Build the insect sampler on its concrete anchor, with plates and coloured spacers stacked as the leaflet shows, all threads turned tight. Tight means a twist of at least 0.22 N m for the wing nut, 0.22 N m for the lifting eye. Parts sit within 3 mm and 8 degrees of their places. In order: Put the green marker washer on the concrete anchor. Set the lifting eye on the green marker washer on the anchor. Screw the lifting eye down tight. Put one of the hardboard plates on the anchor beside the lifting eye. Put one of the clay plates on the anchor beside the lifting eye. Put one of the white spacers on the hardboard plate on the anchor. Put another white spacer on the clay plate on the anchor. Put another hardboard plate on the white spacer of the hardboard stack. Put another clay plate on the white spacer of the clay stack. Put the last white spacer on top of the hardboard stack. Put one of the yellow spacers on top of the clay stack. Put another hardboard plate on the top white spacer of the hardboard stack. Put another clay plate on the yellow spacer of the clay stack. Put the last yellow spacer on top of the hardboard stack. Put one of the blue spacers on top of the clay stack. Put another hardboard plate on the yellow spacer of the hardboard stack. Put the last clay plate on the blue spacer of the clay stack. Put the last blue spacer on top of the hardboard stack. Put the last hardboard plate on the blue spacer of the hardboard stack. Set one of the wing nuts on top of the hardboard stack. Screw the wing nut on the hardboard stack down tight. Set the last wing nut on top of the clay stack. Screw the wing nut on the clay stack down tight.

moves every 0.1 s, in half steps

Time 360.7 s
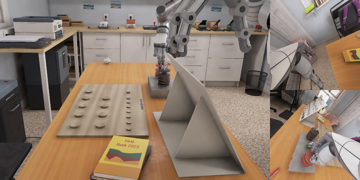C520 R538580583501600500472500404019t515532635i526566636m507569636r489543571e607475601 L531518348500600500596500529104t509510633i525388635m506387635r489387631e619513312

Rt502512497
R503498500t502513496m499490495
R503498500501492501500
R503498500501478501500t503514496
R503496500500468500500
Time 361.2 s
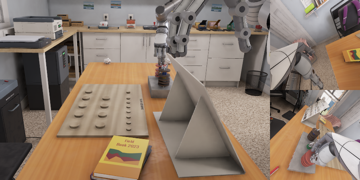C520 R538580583500600500480500402017t516534634i526566636m507568635r489543571e606475601 L531518348500600500596500529104t509510633i525388635m506387635r489387631e619513312

R503496500500464500500m499490496
R501484499500474500500m499490496
R503466494t502510497i500501500m499492497
R502446476t501505497i500504499m499497497
R503432451t500497499i500508500m500503498
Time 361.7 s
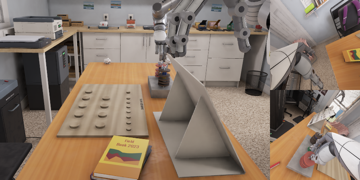C520 R538574582500600500498500400004t518543631i526568636m505560632r489543571e606475601 L531518348500600500596500529104t509510633i525388635m506387635r489387631e619513312

R501428428500500500500t497483502i500510500m501515502
R499428416t496480503i500511500m501518503
R501432415t497481502i500511500m501517503
R502438422t497485501i500511500m501514502
R502452438t498490500i500508500m500509501
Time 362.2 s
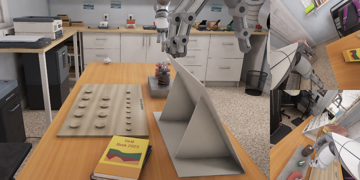C520 R538557562500600501498501400049t513518634i526584636m507584636r489543571e612471600 L531518348500600500596500529104t509510633i525388635m506387635r489387631e619513312

R502466458m500505500
R501480477
hold
hold
hold
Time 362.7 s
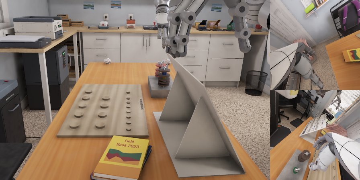C520 R538552556500600500498500400059t512513634i526589635m507589636r489543571e613470600 L531518348500600500596500529104t509510633i525388635m506387635r489387631e619513312

hold
hold
hold
hold
hold
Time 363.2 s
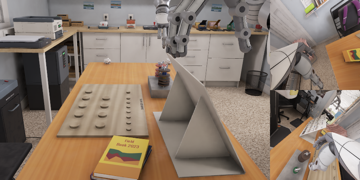C520 R538552556500600500498500400059t512513634i526589635m507589636r489543571e613470600 L531518348500600500596500529104t509510633i525388635m506387635r489387631e619513312

hold
hold
hold
hold
hold
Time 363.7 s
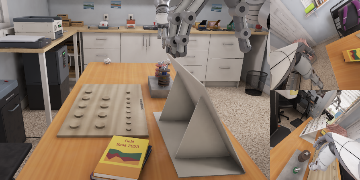C520 R538552556500600500498500400059t512513634i526589635m507589636r489543571e613470600 L531518348500600500596500529104t509510633i525388635m506387635r489387631e619513312

done
